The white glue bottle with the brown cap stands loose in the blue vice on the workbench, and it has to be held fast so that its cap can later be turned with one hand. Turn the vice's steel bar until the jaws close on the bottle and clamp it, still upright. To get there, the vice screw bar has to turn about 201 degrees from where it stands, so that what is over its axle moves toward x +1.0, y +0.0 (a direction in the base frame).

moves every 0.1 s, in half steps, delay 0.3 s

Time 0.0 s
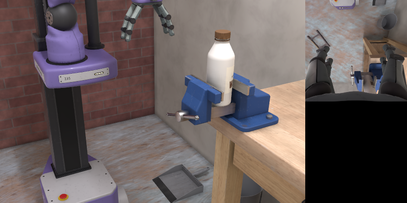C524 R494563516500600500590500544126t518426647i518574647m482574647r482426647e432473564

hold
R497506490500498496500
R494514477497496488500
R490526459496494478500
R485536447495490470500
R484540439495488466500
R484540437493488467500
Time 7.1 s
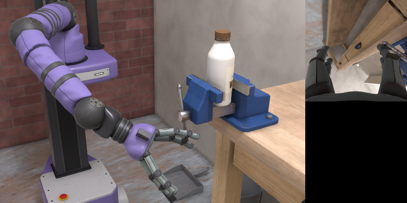C524 R515622427586549488540448576119t518426647i518561651m482574647r482426647e410557491

R502498500i500516494
R504498496i500514494
R493494493i500512494
R479488492500498500500i500509496
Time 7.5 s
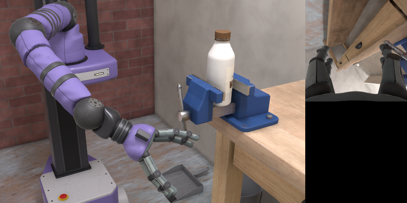C524 R515622426586549487540449576126t518426647i518569649m482574647r482426647e410557491

R459480496i500507497
R447470495i500504498
R441452496i500498500
R439436496i500494503
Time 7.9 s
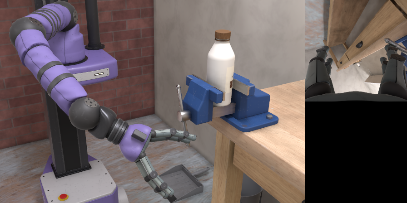C524 R511621424586549488540449576126t518426647i518579645m482574647r482426647e410557491

R438428500i500494503
R440426502i500495502e457438516
R440424502i500497501
R444424502
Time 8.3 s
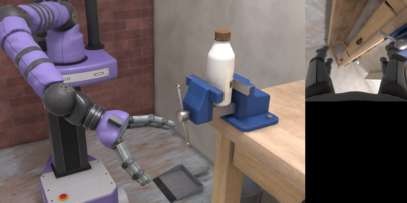C524 R496607423586549488540449576126t518426647i518577645m482574647r482426647e397546493

R452436503
R466454503
R482476502
R494490503
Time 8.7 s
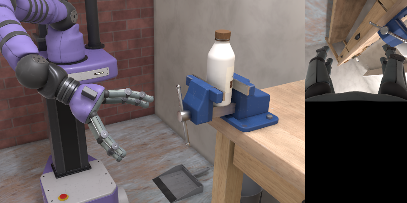C524 R486593423586549488540449576126t518426647i518574646m482574647r482426647e391536497

R500498498
R498500498
R496500500
R498500500
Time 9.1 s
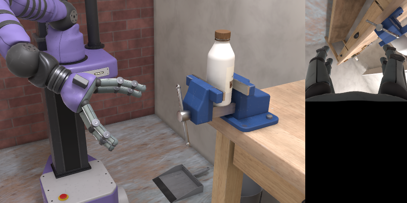C524 R483588424586549489539449577126t518426647i518574646m482574647r482426647e388532499

hold
hold
hold
hold
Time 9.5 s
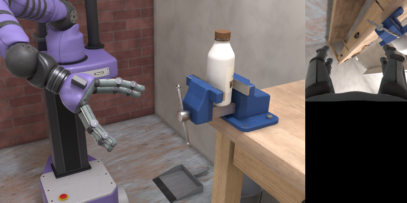C524 R482588423586549488539449576126t518426647i518574646m482574647r482426647e387532499

R498498502
R504500502
R506500501
R504498502
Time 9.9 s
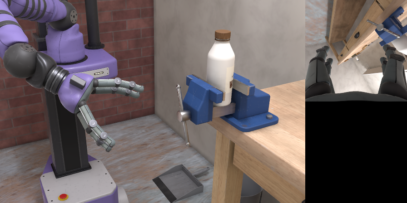C524 R481588423586549488540449576126t518426647i518574646m482574647r482426647e387532499

hold
hold
hold
hold
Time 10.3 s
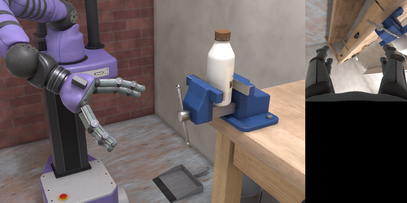C524 R482588424586549488539449576126t518426647i518574646m482574647r482426647e388532499

R498500500
R496500498
hold
hold
R500498504
R500498502
R498500498
hold
R498498498
hold
hold
R500500502
hold
R498498504
R502498502
R504500502
R504500502
hold
hold
hold
hold
hold
hold
hold
hold
hold
hold
hold
hold
R496498502
R498500498
R496498496
hold
hold
hold
hold
hold
hold
hold
R502498504
hold
R504500502
hold
R502500502
hold
hold
hold
hold
hold
hold
R496498502
R496498500
R496500496
hold
hold
hold
R500500500
hold
hold
hold
R502498502
R504498502
R504498502
hold
hold
hold
hold
hold
hold
hold
hold
hold
hold
hold
hold
hold
R496498504
R496498502
hold
hold
hold
hold
R498500498
hold
hold
hold
R502498502
hold
hold
hold
hold
R500500500
R502500502
hold
R502500502
hold
hold
hold
hold
hold
R498498502
R498500498
R496500496
R496498498
hold
hold
R500500500
hold
hold
hold
R502498504
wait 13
R500500498
R496500498
R496498498
hold
hold
hold
hold
hold
R502498504
done
